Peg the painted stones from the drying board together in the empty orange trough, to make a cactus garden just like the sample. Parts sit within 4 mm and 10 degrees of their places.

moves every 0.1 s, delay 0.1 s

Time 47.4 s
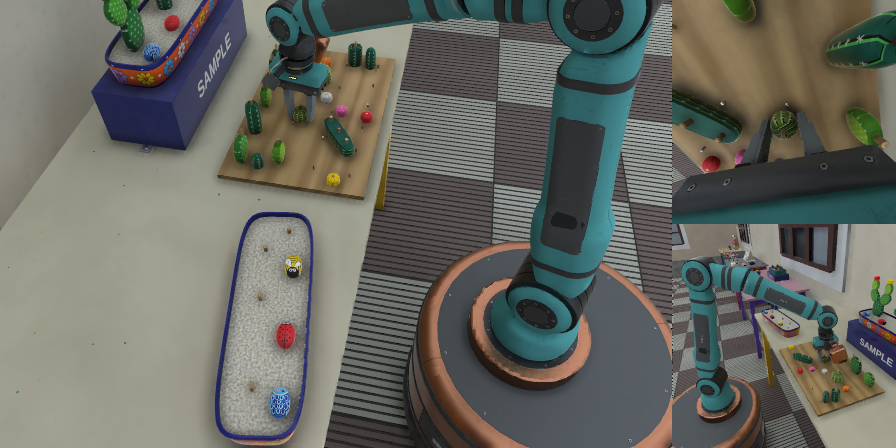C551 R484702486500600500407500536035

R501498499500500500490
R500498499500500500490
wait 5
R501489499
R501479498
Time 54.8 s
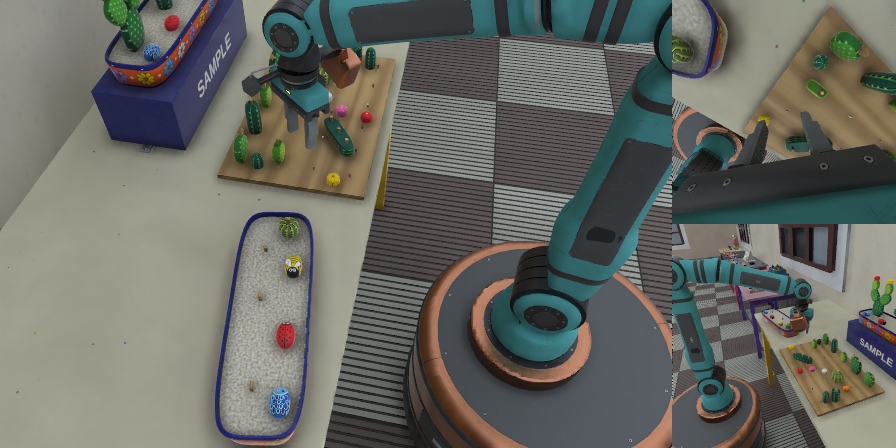C551 R488679450499600499440501580047

R506500565501510500500
R506500565501510500500
R506500565501510499500
R506500565501510499500
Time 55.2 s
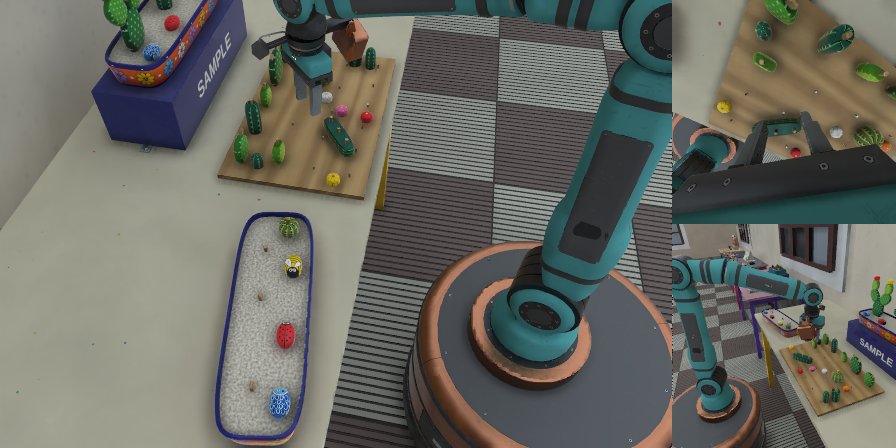C551 R490680474499600499451501587047

R507500564501509500500
R506501564501509500500
R506501564501508500500
R506503564501508499500
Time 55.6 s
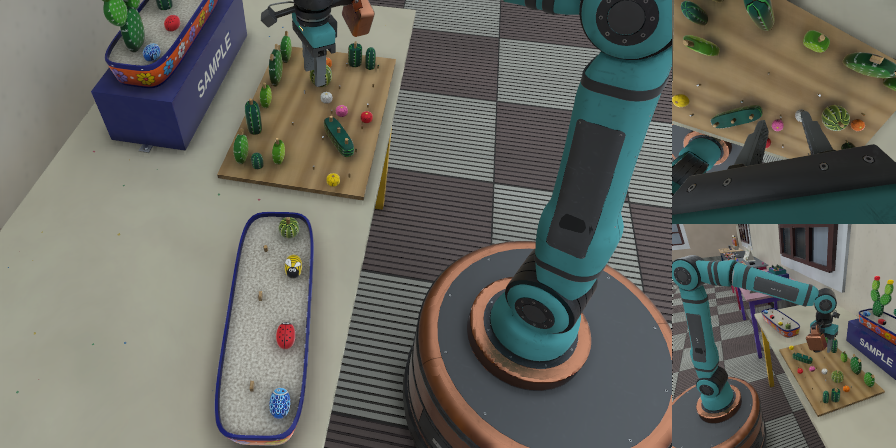C551 R492680495499600499459501591047

R506507560501506499500
R505512552501505500500
R504516536501504500500
R503517520
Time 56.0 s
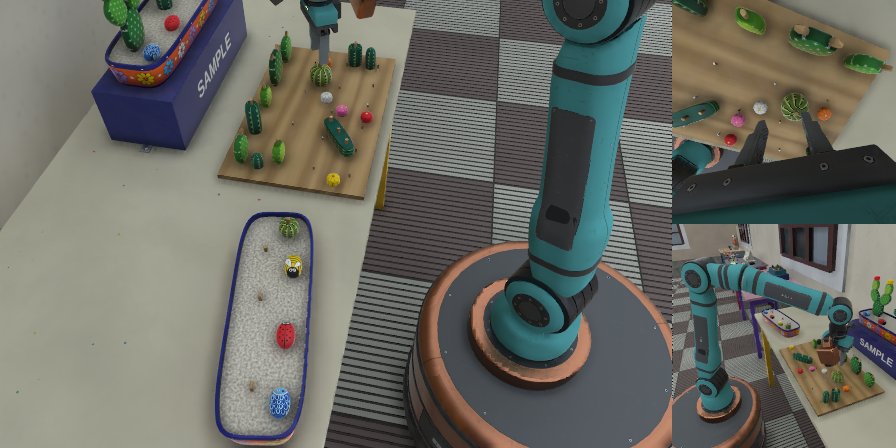C551 R494684518500600499467501594047

R501513507
R500508502
hold
R501500499
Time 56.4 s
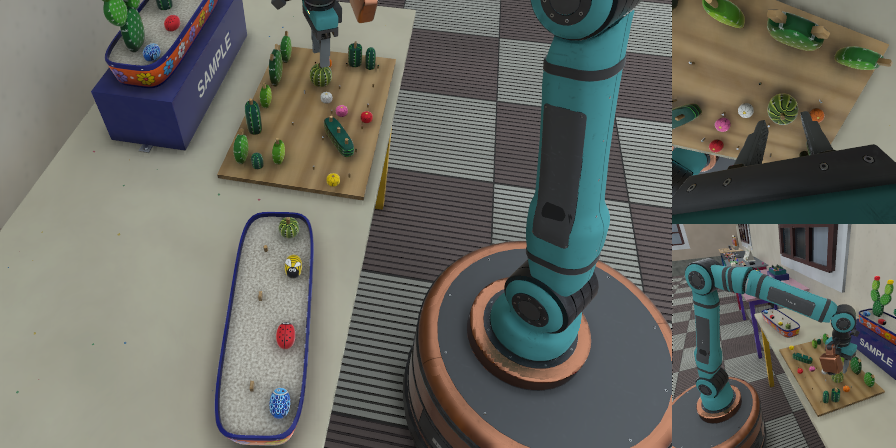C551 R494688520500600500468500595047

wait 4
R500498498
hold
hold
R501499498
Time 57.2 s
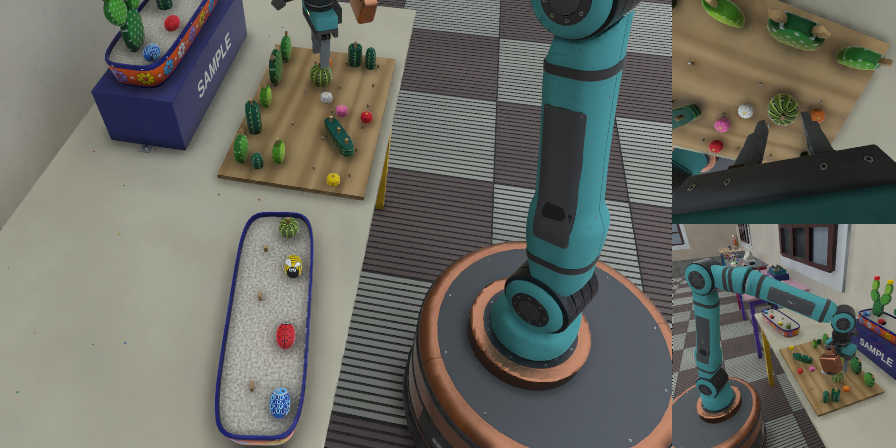C551 R494688519500600500468500595047

hold
hold
R501498499500500500518
hold
hold
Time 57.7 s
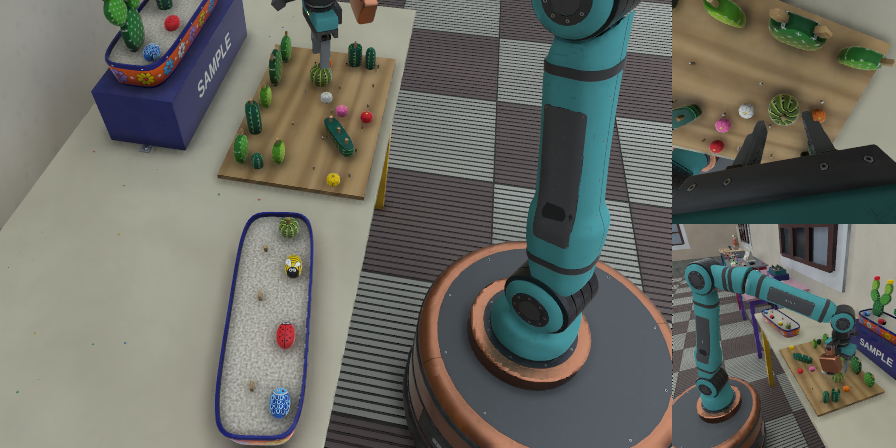C551 R494688519500600500468500595065

hold
R500501499
R500510499
R500520498
R500527499
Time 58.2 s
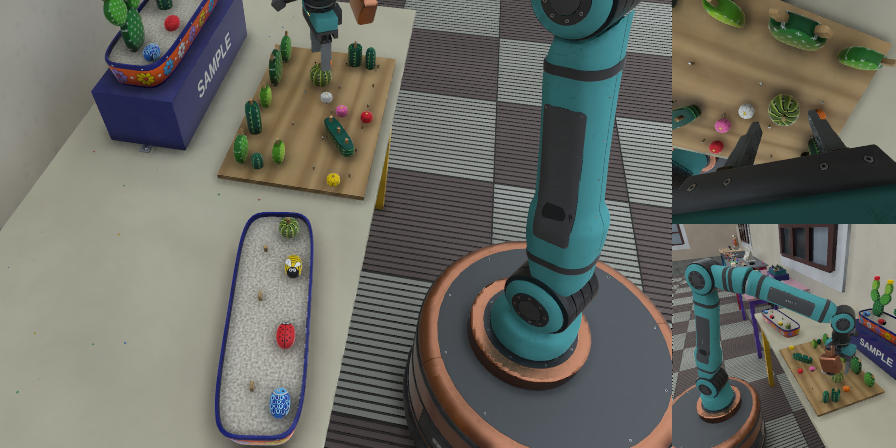C551 R494690519500600500468500595065

R500527499
R500521499
R501513499
hold
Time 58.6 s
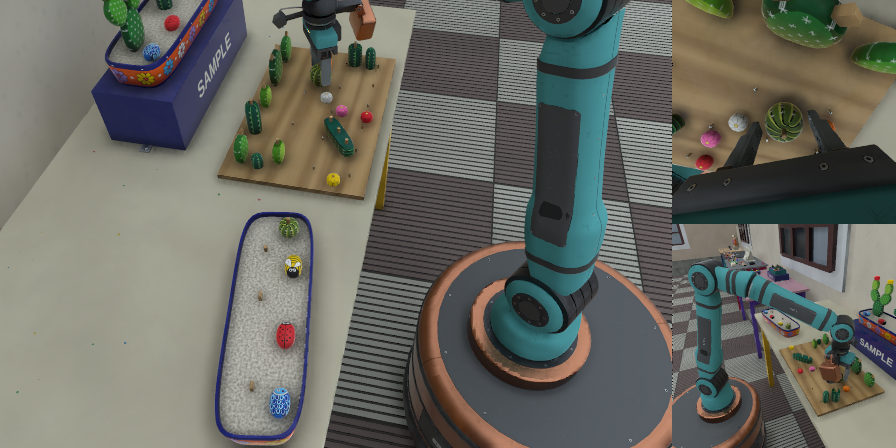C551 R494700519500600500468500595065

R501501499
hold
hold
R501498499500500501460
R501498499500500501460
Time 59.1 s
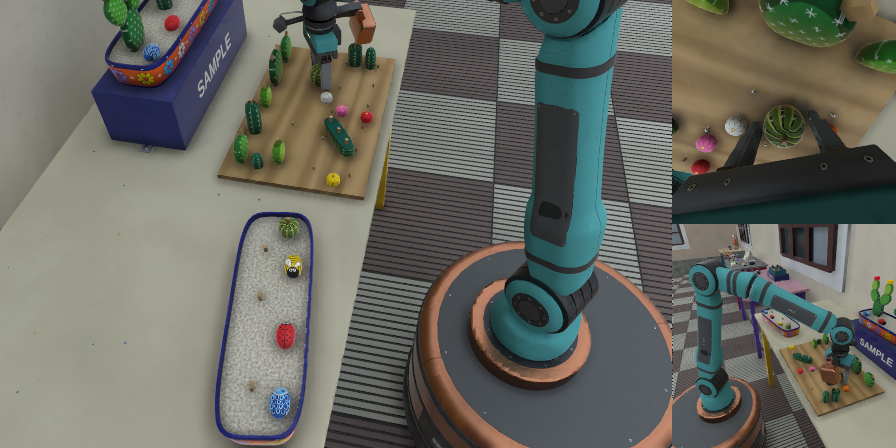C551 R494701519500600500468500595065

R501498499500500500460
R500499499500500500490
R500498499500500500490
R501498499501500500490
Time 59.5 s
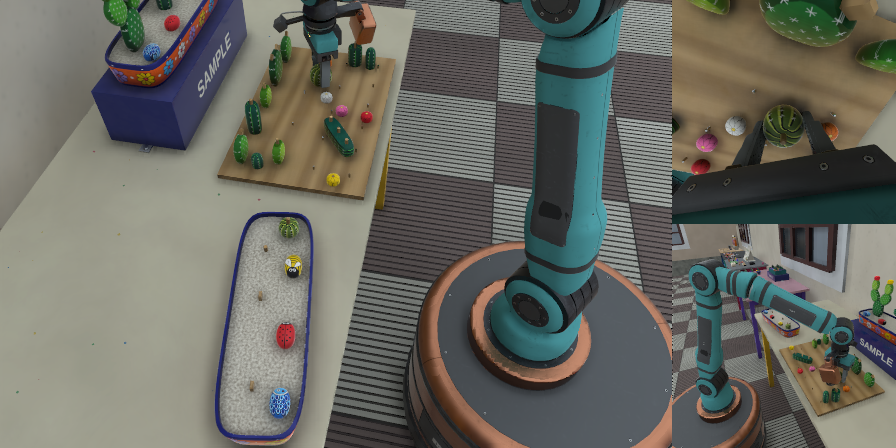C551 R494701519500600499468500595051

hold
hold
hold
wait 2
R500489499
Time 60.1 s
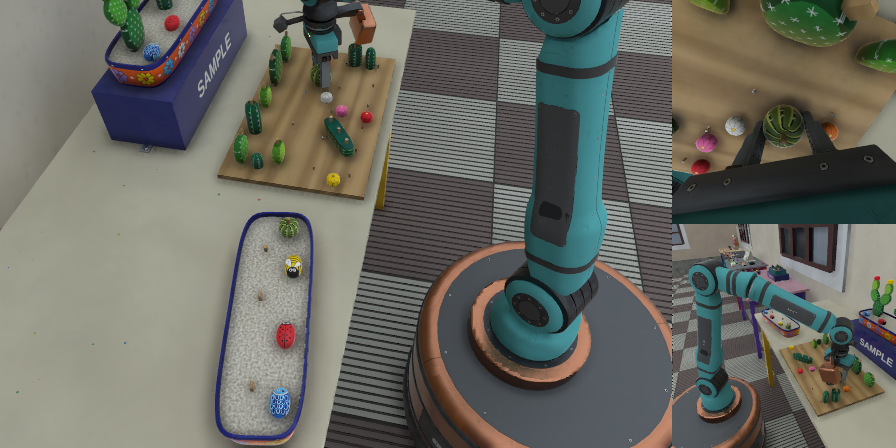C551 R494701519500600500468500595051

R500479498
R499468490
R498465479
R495468462
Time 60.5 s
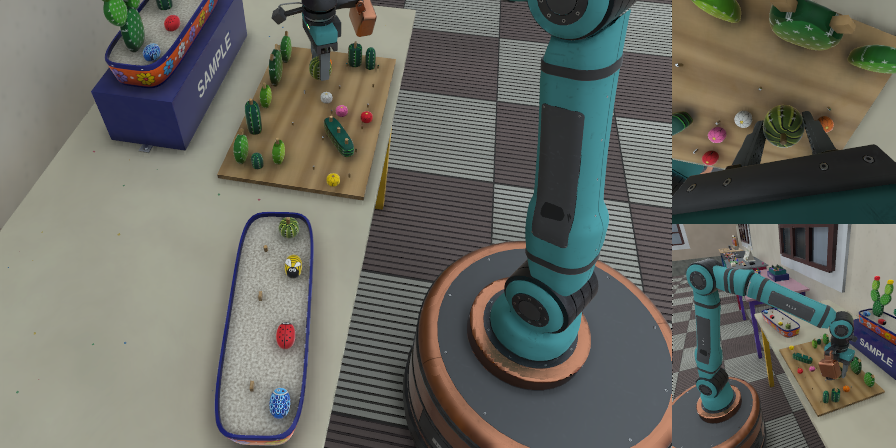C551 R494692516500600500468500595051

R493474449
R492483440
R492488438
R492492437
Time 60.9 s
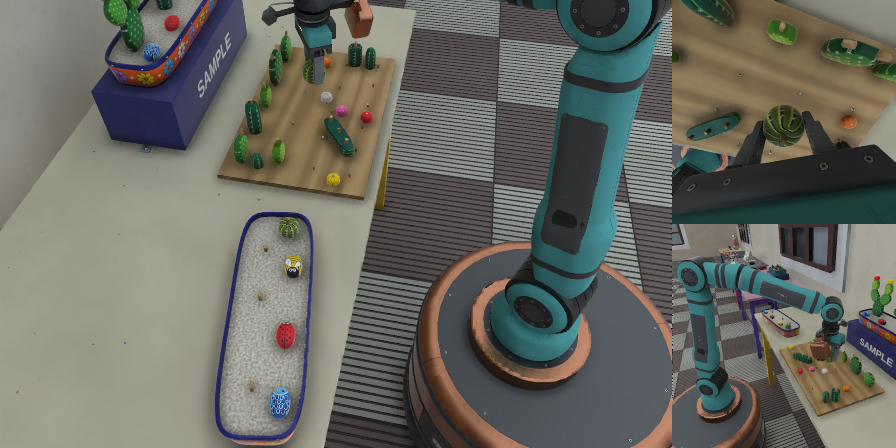C551 R491685496500600501468499595051

R491493436
R491493436
R491493436
R492493436
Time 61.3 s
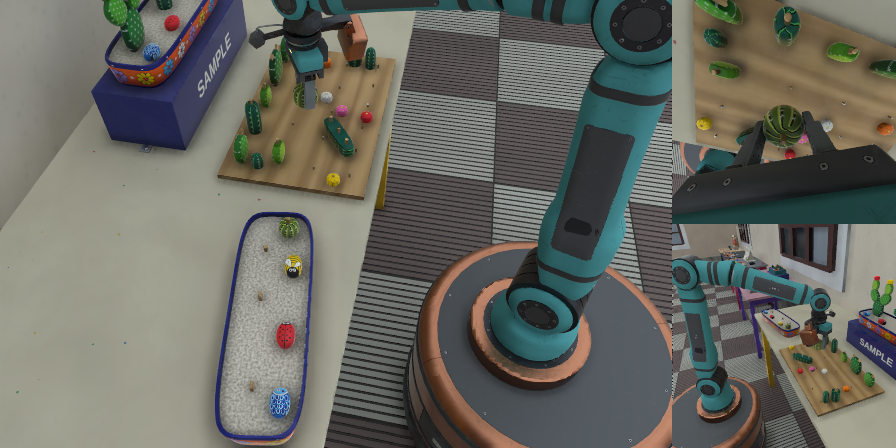C551 R487683473500600501468499595051

R492493436499499500500
R492493436
R491493437
R491494437
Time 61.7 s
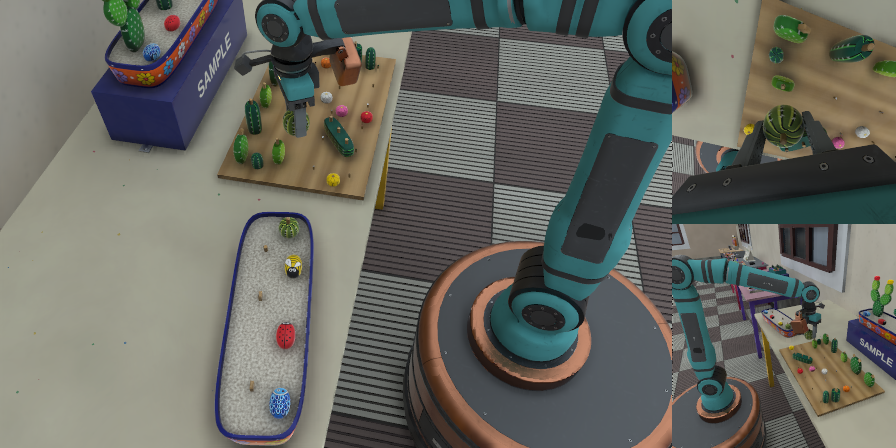C551 R484681453500600501467499595051

R491494436
R491493436
R491492436
R491493437
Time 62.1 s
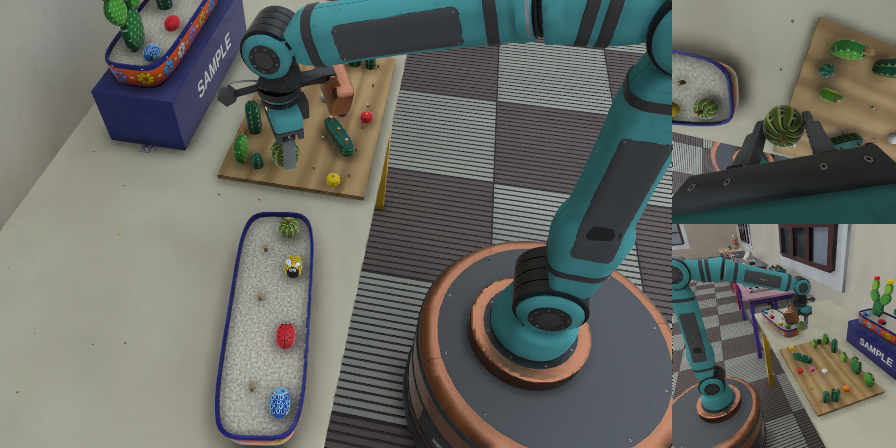C551 R480679427500600501467499595051

R491494437
R491496437
R491499437
R492507443
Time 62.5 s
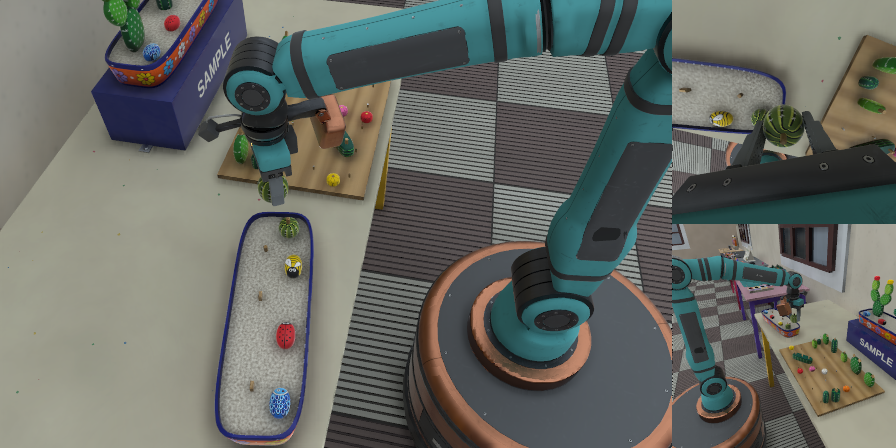C551 R477678404500600501467499595051

R493515451
R496519467
R498519482
R500514494
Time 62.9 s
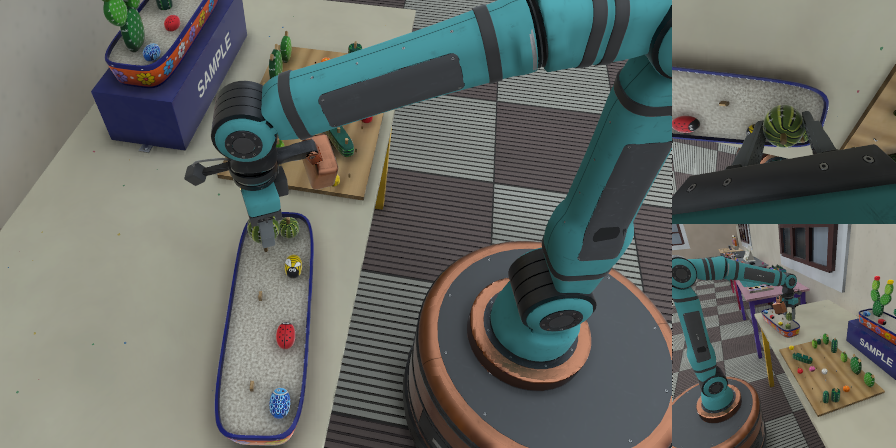C551 R474683391500600501467499594051

R500509499
hold
hold
hold
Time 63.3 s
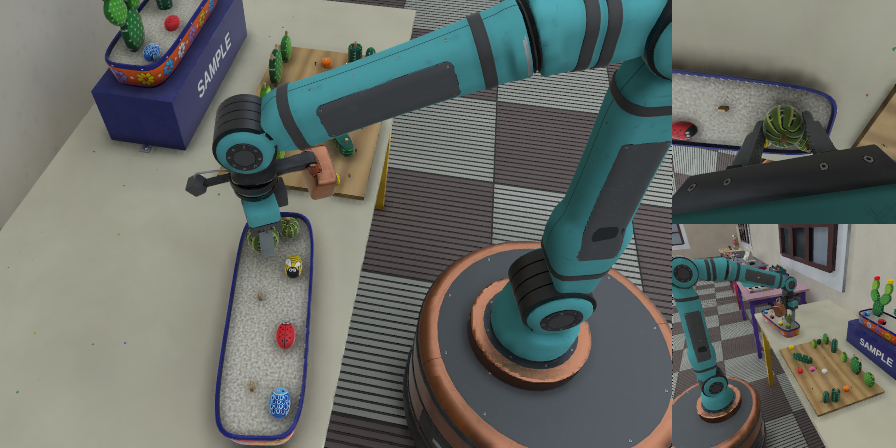C551 R474687390500600500467500594051

hold
hold
R501499501
hold
hold
R501498501
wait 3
R501501500499500501500
R502504500
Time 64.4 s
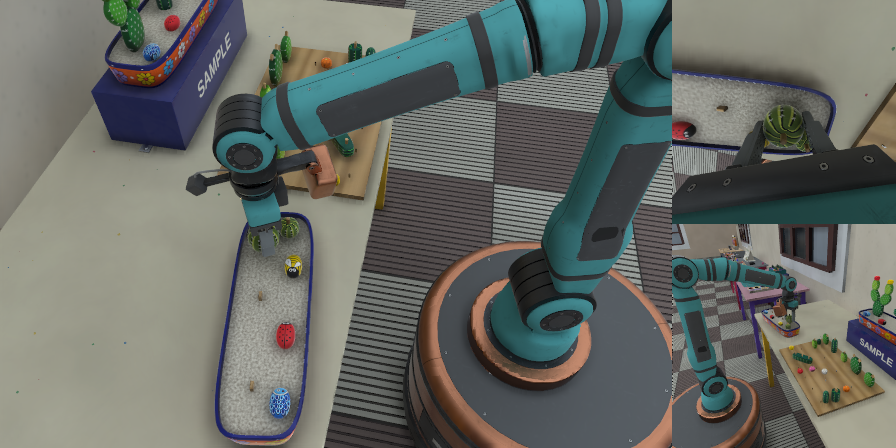C551 R474687390500600500467500594051

R502506500499499501500
R501507501
R500508501
R501508500
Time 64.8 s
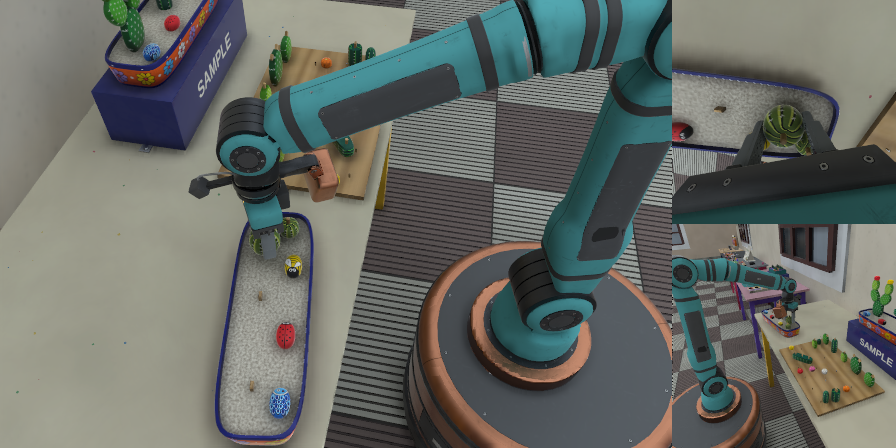C551 R474689391499600499466501594051

R501507500
R501504500
R501501500
R501499500
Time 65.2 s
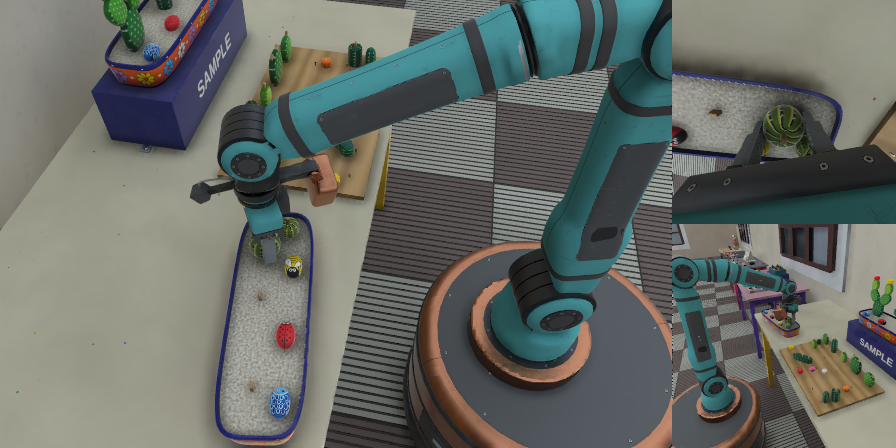C551 R474691390499600499466501594051

hold
hold
R501500500500500500513
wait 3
R501498501
hold
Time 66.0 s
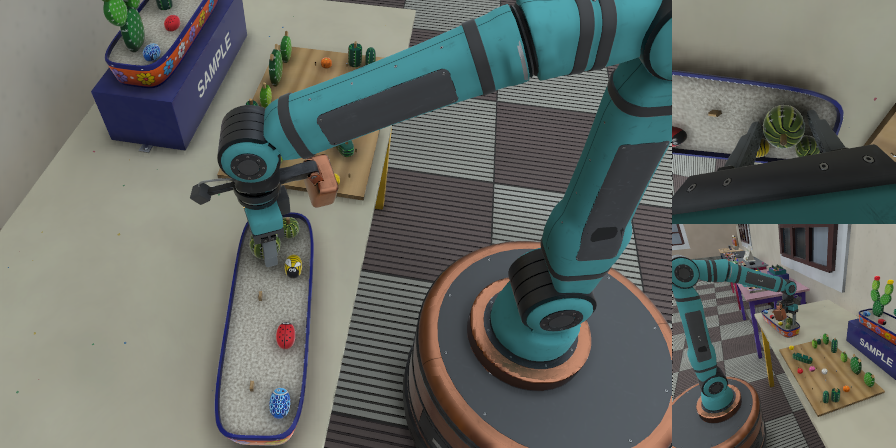C551 R474692390499600499466501594064

hold
hold
R501490500
R501479500
R501467501500501500500
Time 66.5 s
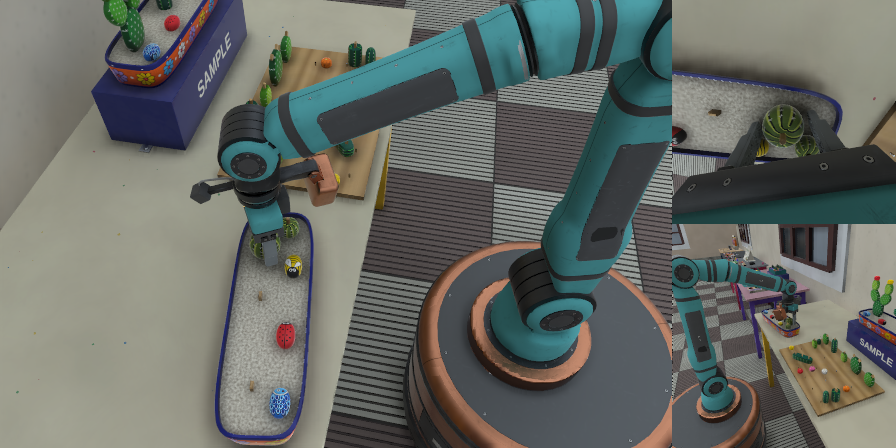C551 R474690391499600499466501594064

R502463506
R504468519500503500500
R506477535500504500500
R508489549500506500500
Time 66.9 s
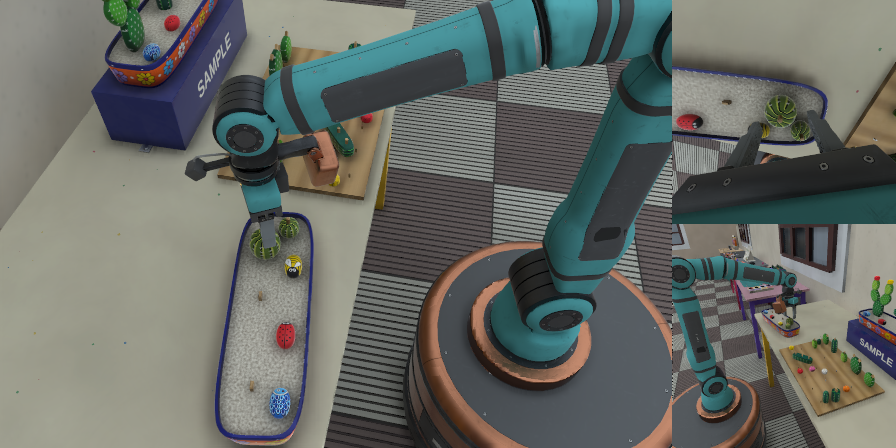C551 R475678394499600499469501595064

R509497558500507500500
R510502562500509500500
R511503563501510500500
R511504563501511500500
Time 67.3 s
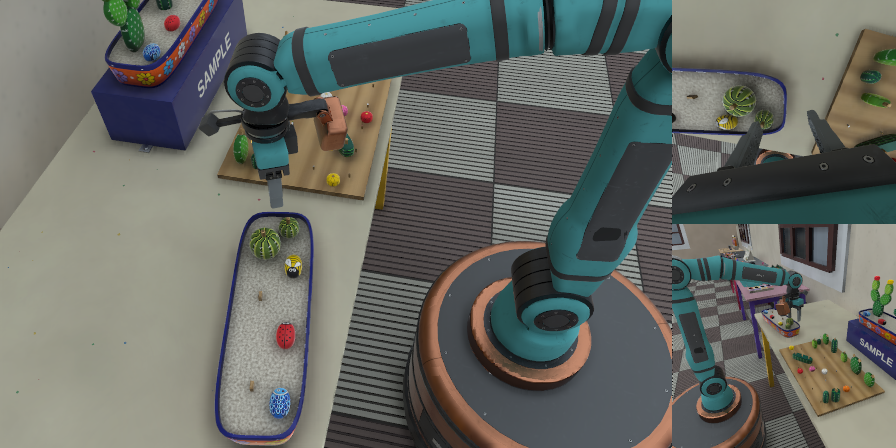C551 R478677415499600498478501597064

R511504563501511500500
R510505564501511500500
R510505564501512500500
R510505564501513500500
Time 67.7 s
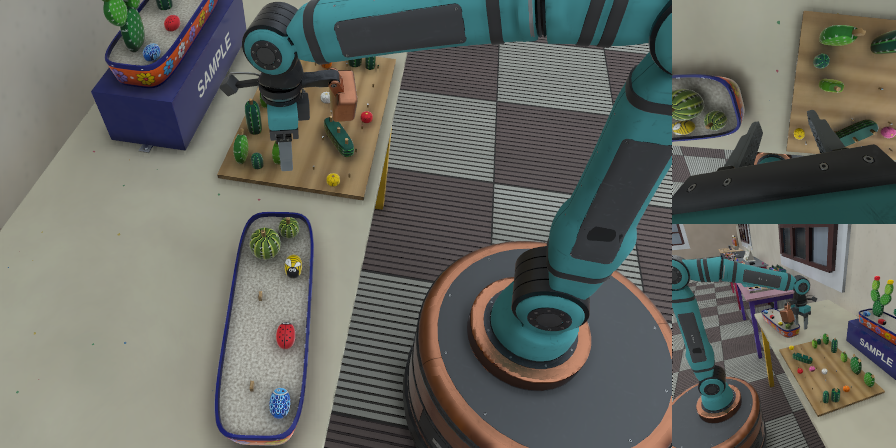C551 R482679438499600499491501600064

R510504563501513500500
R510504563501513499500
R510504563501513499500
R510505563501514499500
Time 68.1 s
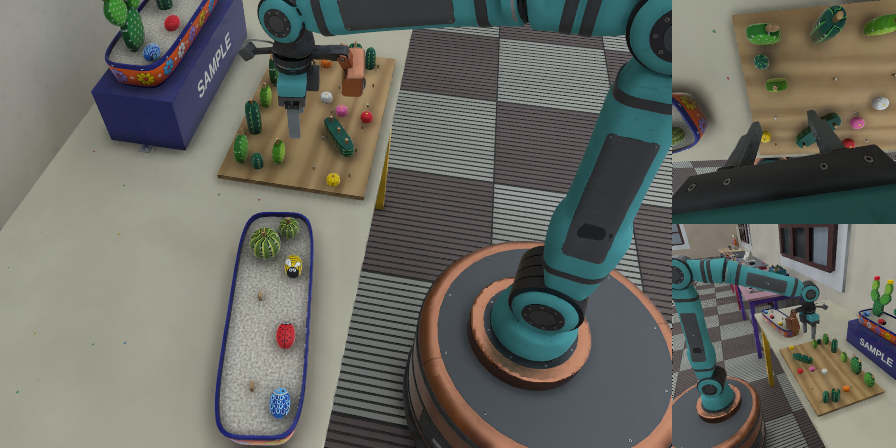C551 R486681461499600499508501600064

R510504563501514500500
R510504563501513500500
R510504563501513500500
R510505563501512500500
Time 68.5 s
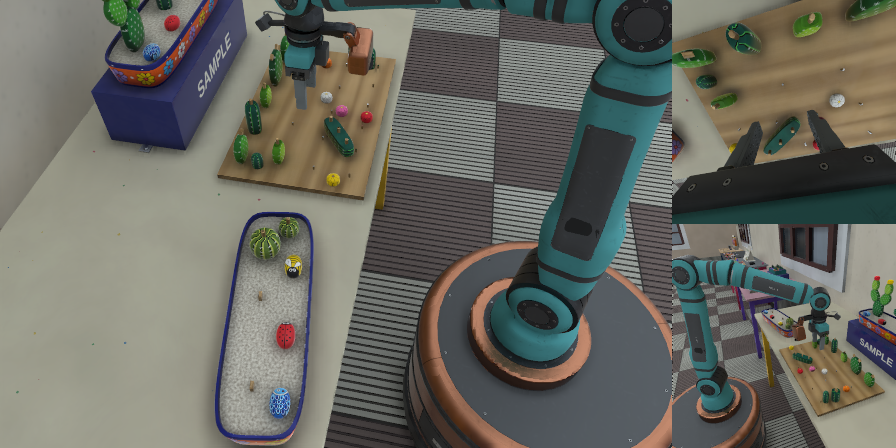C551 R489682482499600499523501597064

R510505563501512500500
R510504563501511499500
R510504563501511499500
R510507562501510500500
